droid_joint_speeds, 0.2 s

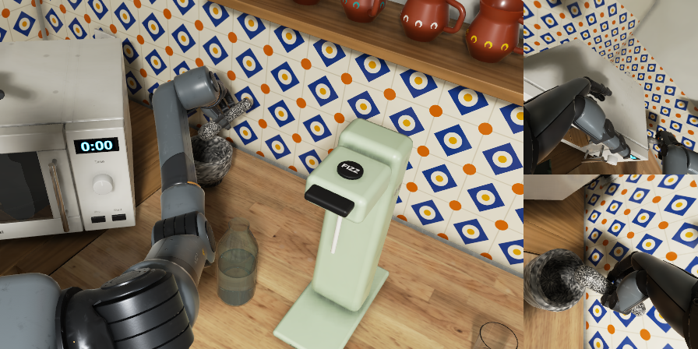R joints 51 21 2 54 -6 -62 -11, 782 -427 1089, 10 -51 -86, 99 8 8, 19, tips 17 28 123, 25 65 124, 6 62 124, -14 61 121. L joints 52 49 -20 107 -126 68 -71, 616 21 1305, 32 -86 -40, -86 -44 26, 96, tips 17 13 122, 29 -106 124, 6 -107 125, -18 -107 121. Torso joints 756. Camera -291 -247 1831, 74 -20 -64, -20 -98 6

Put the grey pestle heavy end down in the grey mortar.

[-0.42, -0.02, -0.03, 0.54, 0.13, 0.46, -0.40, 0.95, 0.000, 0.000, 0.000, 0.000, 0.000, 0.000, 0.000, 0.000, 0.000, 0.000, 0.000, 0.000, 0.00, 0.00, 0.00, 0.00, 0.00, 0.00, 0.00, 0.00, 0.000, 0.000, 0.000, 0.000, 0.000, 0.000, 0.000, 0.000, 0.000, 0.000, 0.000, 0.000, 0.000]
